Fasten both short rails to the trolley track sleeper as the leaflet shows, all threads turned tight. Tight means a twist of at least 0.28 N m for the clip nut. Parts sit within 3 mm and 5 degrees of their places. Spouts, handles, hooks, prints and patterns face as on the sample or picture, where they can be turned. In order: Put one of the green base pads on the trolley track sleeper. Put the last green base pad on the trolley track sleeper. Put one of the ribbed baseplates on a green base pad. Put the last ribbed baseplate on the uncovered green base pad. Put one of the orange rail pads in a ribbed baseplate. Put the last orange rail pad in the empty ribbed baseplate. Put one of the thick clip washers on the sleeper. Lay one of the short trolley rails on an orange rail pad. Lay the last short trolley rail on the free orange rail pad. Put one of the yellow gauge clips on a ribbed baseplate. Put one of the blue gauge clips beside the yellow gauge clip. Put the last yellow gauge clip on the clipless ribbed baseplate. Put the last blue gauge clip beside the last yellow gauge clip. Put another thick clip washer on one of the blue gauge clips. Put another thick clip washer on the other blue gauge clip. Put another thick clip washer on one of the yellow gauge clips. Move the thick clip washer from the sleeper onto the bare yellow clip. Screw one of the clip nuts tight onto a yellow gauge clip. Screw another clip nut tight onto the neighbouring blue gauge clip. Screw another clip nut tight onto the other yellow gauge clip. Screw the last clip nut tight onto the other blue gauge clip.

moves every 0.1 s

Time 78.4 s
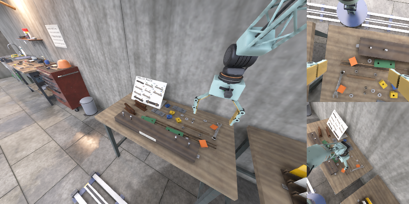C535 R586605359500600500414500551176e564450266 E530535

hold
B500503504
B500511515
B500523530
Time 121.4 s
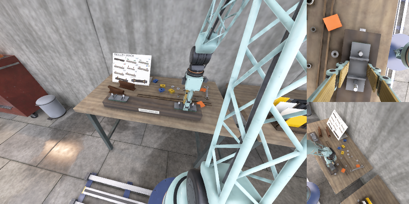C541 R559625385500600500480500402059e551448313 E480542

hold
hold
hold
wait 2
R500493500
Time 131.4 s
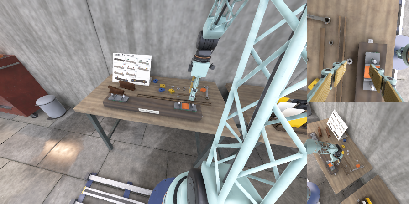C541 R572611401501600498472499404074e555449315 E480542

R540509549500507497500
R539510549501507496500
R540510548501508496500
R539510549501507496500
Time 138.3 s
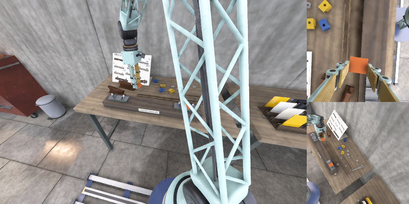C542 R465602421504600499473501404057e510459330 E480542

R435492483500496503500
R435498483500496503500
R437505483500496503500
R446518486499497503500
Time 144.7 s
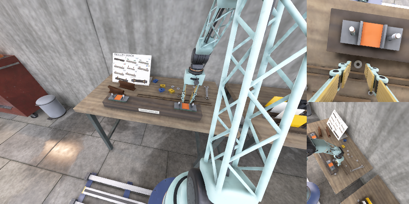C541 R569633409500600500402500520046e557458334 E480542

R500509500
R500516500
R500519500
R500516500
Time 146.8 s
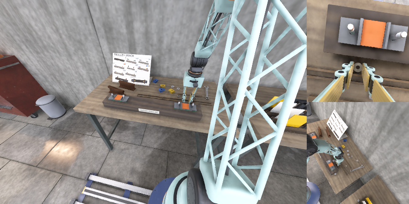C542 R569636408500600501402500520027e557458335 E480542

R485456494
R475463491
R462475486
R451485481
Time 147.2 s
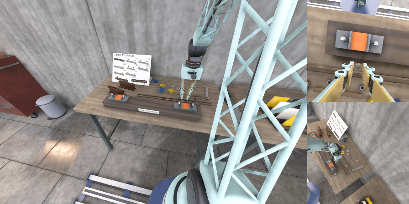C541 R559620405501600501402501520027e551451322 E480542

R444491479
R441493477
R444496479
R452501482
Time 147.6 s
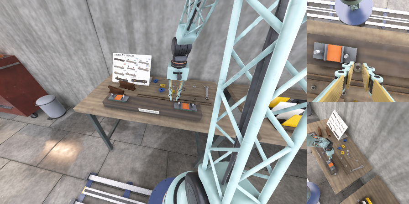C541 R536617396503600501402503520027e540448313 E480542

R466511487
R479521492
R490522496
R496515499
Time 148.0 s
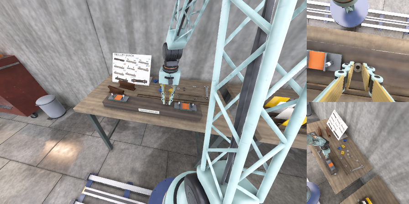C542 R525623392501600500402501520027e536449316 E480542

R500507499
hold
hold
hold
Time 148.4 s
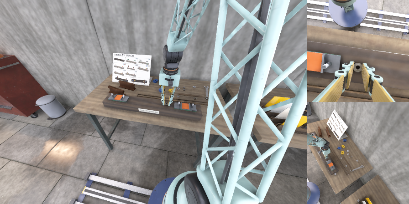C541 R525625392500600500402500520027e536450317 E480542

R500503500
R500505500
R500506500
R500504500
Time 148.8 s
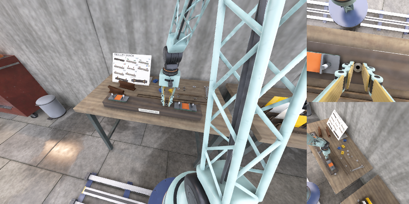C541 R525627392500600500402500520027e536450319 E480542

hold
hold
R500501500500500500514
hold
hold
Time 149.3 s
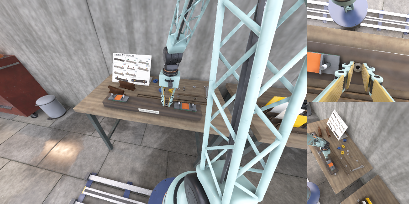C541 R525627392500600500402500520027e536450319 E480542

hold
hold
hold
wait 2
R500495500
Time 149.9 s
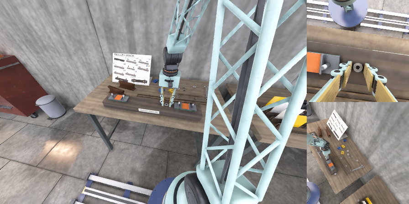C541 R525627392500600500402500520041e536450319 E480542

R499489501
R497486502500499500500
R492488504500498500500
R480491510500494500500
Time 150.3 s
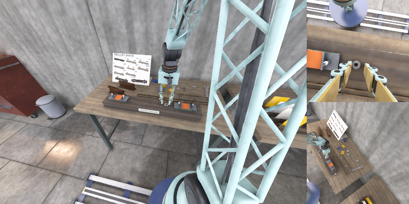C541 R523622393500600500402500517041e536449316 E480542

R468493516500490500500
R456497522499486500500
R449499525500483500500
R444501529500481501500
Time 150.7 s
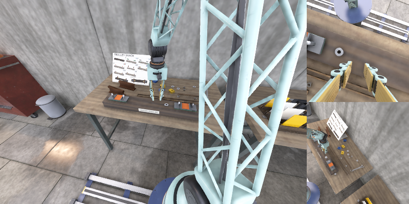C542 R507620401501600500400501499041e528452321 E480542

R443501529500481502500
R442501530500481502500
R442501529501481502500
R442501529501481502500
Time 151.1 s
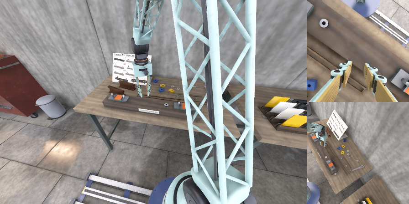C541 R480620415502600499405502469041e515459332 E480542

R442502529501481502500
R442501529501481503500
R442501529501481503500
R442501530501481503500
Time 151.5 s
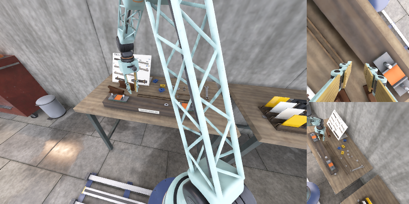C541 R456620427502600498417501444041e502468341 E480542

R442501530502481502500
R442501530502481502500
R442501529501482502500
R446502528501483502500
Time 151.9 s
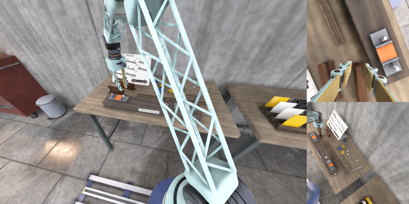C541 R432621439502600498435500424041e488480351 E480542

R451502525501484502500
R460500521502486503500
R468501517502489503500
R479501511502493502500
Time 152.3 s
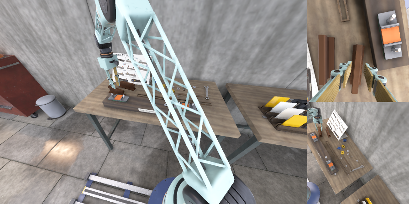C541 R416621447501600499451500413041e477491357 E480542

R487501508501496502500
hold
R499500502
R500499500501500501500
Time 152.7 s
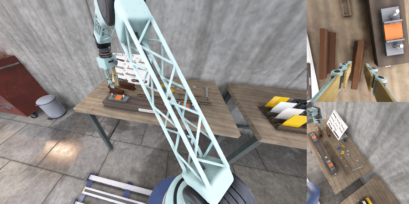C541 R413621449500600499452500412041e476493359 E480542

hold
R500501500
R501504500
R501509500
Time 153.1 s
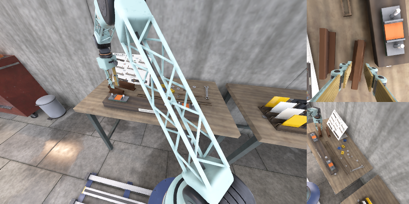C541 R414622449500600500453500412041e476493358 E480542

R501514501
R500517501
R500517500
R500516500
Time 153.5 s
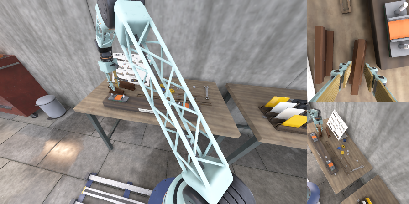C541 R414629449500600500453500412041e475495360 E480542

R500513500
R500509500
R500504500
R500502500
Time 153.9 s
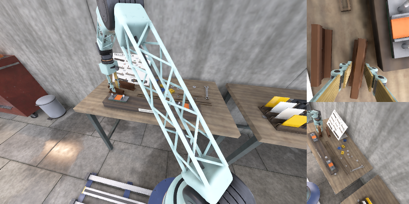C541 R414632449500600500453500412041e474496361 E480542

hold
R500500500500500500460
hold
hold
hold
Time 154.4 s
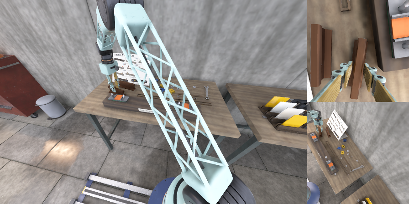C541 R414632449500600500453500412031e474497361 E480542

hold
hold
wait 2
R500494500
R500486500
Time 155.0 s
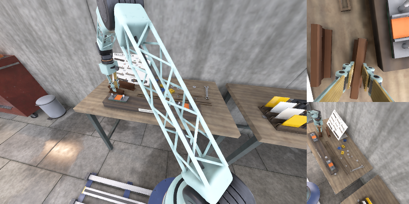C542 R414632449500600500453500412024e474496361 E480542

R501469499500501500500
R501453497501503500500
R504439492501508500500
R506438485501514501500
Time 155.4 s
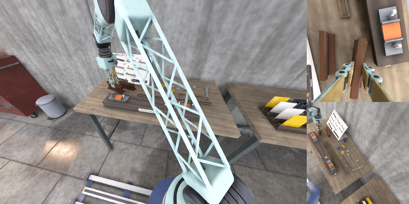C542 R415617447501600500448500415024e477490356 E480542

R510448477500522501500
R514463470500529500500
R516478465499533499500
R517484461498536499500
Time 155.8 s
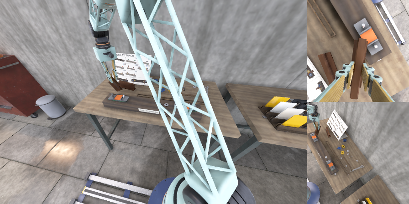C542 R420602436500600501418500442024e484477344 E480542

R518488460498537500500
R518489460498537500500
R517493463499535499500
R515499467498532499500
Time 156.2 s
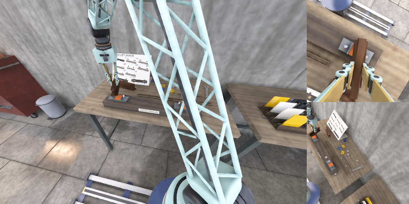C541 R427600419499600502400499494024e491466331 E480542

R512508475498524499500
R508513483498516500500
R504513492498508499500
R502509497
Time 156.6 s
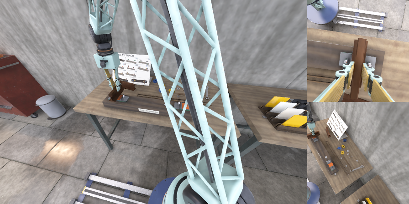C541 R431606411500600500402500520024e493464328 E480542

hold
hold
hold
hold
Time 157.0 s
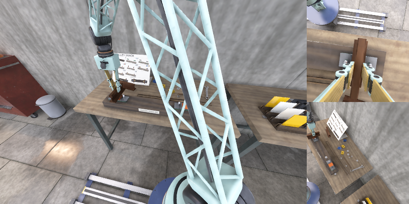C542 R431608411500600500402500520024e492465329 E480542

R500500500
R500503500
R500505500500500501500
R500503499
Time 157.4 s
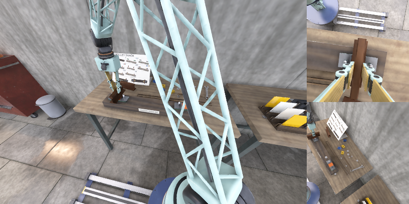C542 R431611411500600500402500520024e491465330 E480542

R501503499
R500502500
R500499500
hold
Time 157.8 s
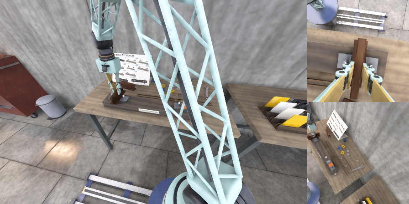C542 R430613411500600500402500520024e491466331 E480542

hold
R501501500500500500512
hold
hold
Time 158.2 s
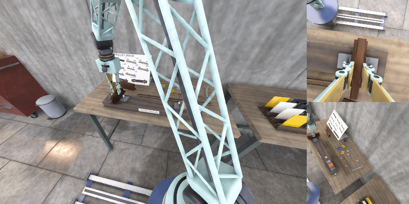C541 R430613412500600500402500520026e491466331 E480542

hold
hold
hold
hold
R500494499
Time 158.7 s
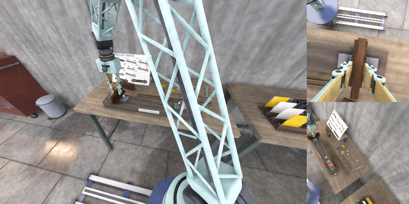C541 R431613411500600500402500520036e491466331 E480542

R500488499
R500480500
R500477501500499500500
R500479504500497500500
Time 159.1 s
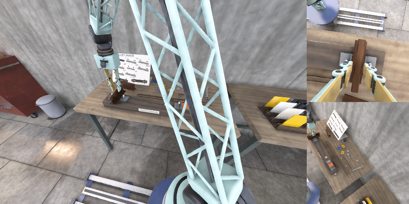C541 R431605412500600500402499519036e493464329 E480542

R500485510500494500505
R501494522500487500500
R501498534500480500500
R502501546500473500500
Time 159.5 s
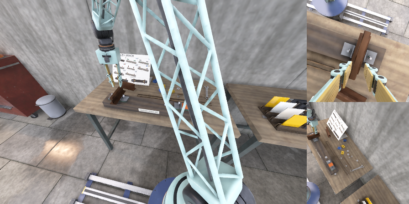C541 R431602420499600500400499502041e493466333 E480542

R502503554500467500500
R503504559500464500500
R502505560501463500500
R502505561502463500500
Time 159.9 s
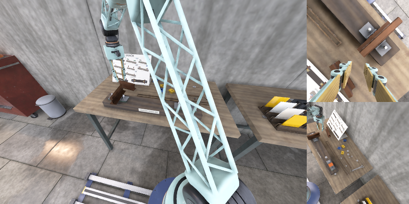C542 R432603446500600498415499447041e490478349 E480542

R502505560502464500500
R503508556502467500500
R502511549502470501500
R501519539503476501500
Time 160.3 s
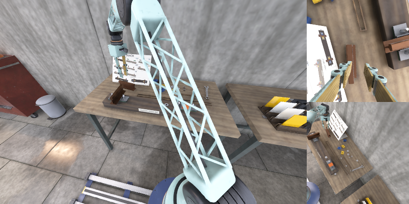C541 R433606468500600498448498415041e487494366 E480542

R501528529503483500500
R500533517503490500500
R500531509502495500500
R500522503
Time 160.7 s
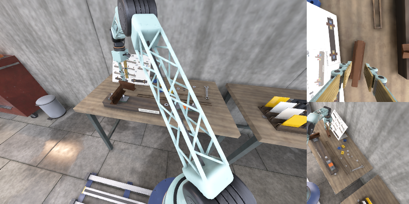C541 R433619474500600499460499408041e485503374 E480542

R500514501
R500506499
hold
hold
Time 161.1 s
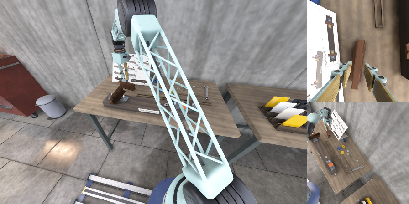C541 R433621475500600500460500408041e485503374 E480542

hold
R500504500
R501509500
R501514500
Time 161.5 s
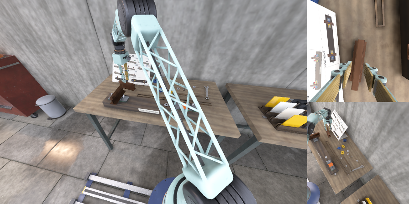C541 R434623474500600500460500408041e485504374 E480542

R500517499
R500518500
R500517500
R500512500
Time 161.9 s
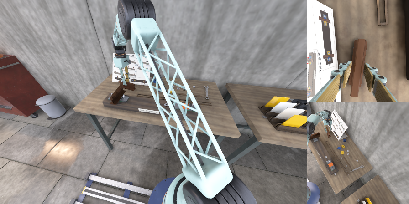C541 R434631474500600500460500408041e484506376 E480542

R500508500
R500504500
R500502500
hold
R500500500500500500460
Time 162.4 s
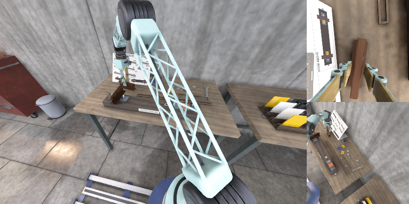C541 R433632474500600500460500408041e484507376 E480542

hold
hold
hold
hold
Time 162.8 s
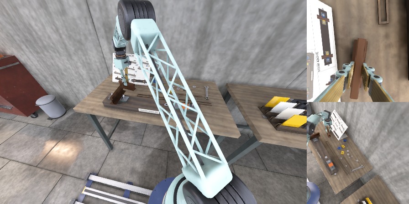C541 R433632474500600500460500408024e484507376 E480542

hold
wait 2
R500495500
R501489499
R505483496500501500500
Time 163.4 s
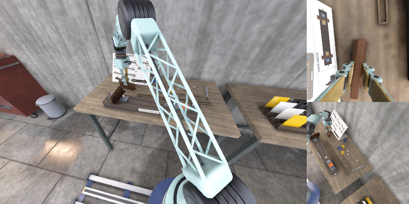C542 R434631474501600499460500409024e484506376 E480542

R511479492501503501500
R523474485501507501500
R534475476500511500500
R544476469499513499500
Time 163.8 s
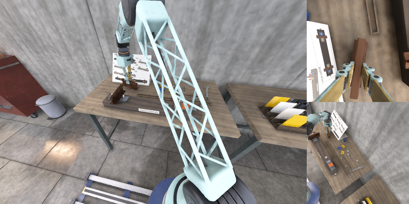C541 R444624467499600502449501414024e491494369 E480542

R548480466498514499500
R551480464497515499500
R551480464497516499500
R552480464498516499500
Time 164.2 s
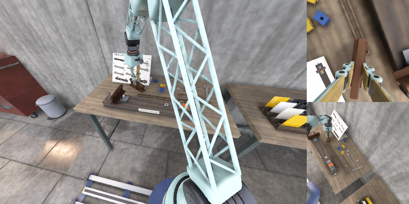C542 R466618451499600502431500428024e504478356 E480542

R552480463498515498500
R552480463498515498500
R551481464498515499500
R552481464498516499500
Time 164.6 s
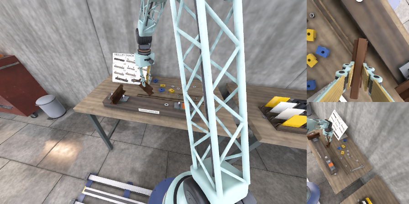C542 R487612436498600502416500445024e517464342 E480542

R552480464498516499500
R552481464497516498500
R552481464498515498500
R551481465498515498500
